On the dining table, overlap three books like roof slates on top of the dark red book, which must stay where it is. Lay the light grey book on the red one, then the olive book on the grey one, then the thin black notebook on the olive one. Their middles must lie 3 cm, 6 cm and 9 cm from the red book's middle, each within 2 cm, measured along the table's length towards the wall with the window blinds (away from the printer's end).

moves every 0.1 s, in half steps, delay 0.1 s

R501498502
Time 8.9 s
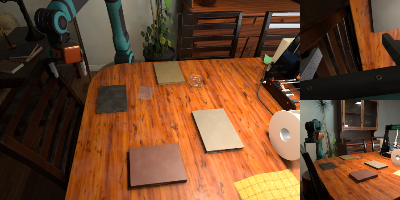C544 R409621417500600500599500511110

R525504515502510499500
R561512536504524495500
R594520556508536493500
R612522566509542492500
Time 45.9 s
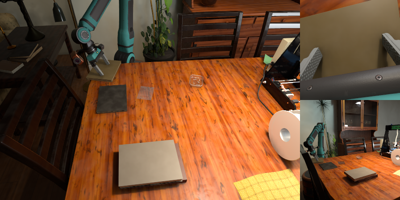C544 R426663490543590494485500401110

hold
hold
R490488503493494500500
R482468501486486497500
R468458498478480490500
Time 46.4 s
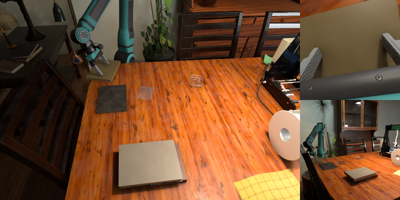C544 R425663490544590493486499401110

R460458496474474488500
R450470490469472483500
R443476490469470483500
R440480489468470482500
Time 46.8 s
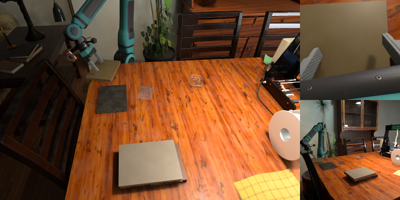C544 R419657489552584487500484401110

R438482490468470482500
R441484491468470482500
R445486493468470482500
R453490495468470482500
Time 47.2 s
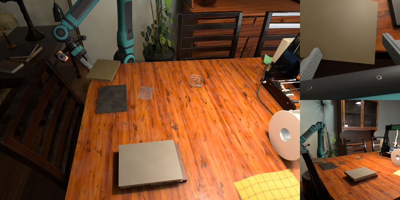C544 R407654487565574482516463408110

R462494499468470482500
R477502504468470482500
R489508509468470482500
R500514512468470482500
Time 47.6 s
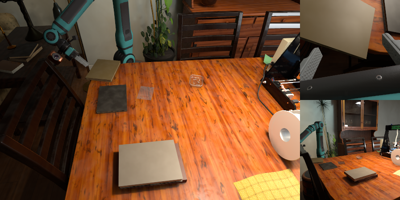C544 R402654487575563481526445421110

R505518516470470481500
R507520516470470481500
R509518518470470481500
R509518518468470482500
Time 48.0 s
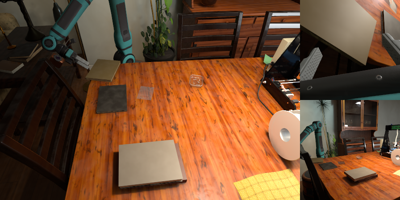C544 R403657489584553485531431435110

R510516517468470482500
R513514518468470482500
R517510518468470482500
R523504519470470481500
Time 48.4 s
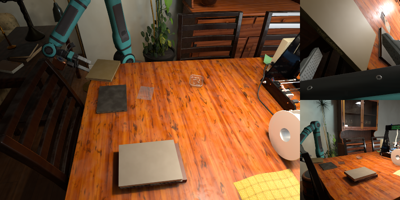C544 R404660492591541491533417455110

R529500518470470481500
R535494519470470481500
R536492518468470482500
R539490519468470482500
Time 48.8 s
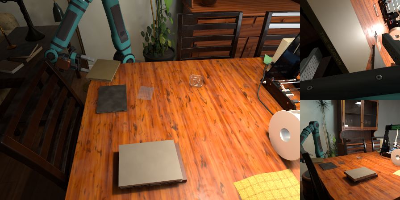C544 R409660495595530501529407476110

R536490518470470481500
R526492512478478487500
R514494508489488493500
hold
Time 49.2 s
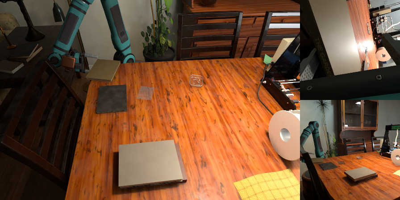C544 R414659497597522512523403495110

hold
hold
R501500502500500500460
R501502502500500500460
R501502502500500500460
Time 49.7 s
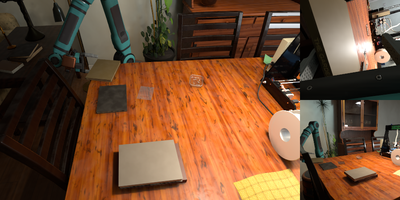C544 R414659497597521512522403496109

R501500502500500500460
R503498501500500500460
R503494501500500500460
R504480500500502500460
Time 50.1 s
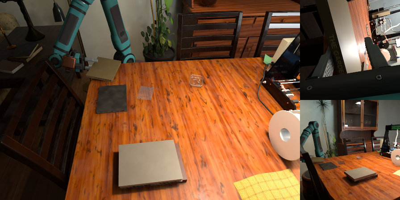C544 R414659497597521512522403496041

R505460497500504500500
R513436483500508500500
R523420468499514498500
R535418446499522498500
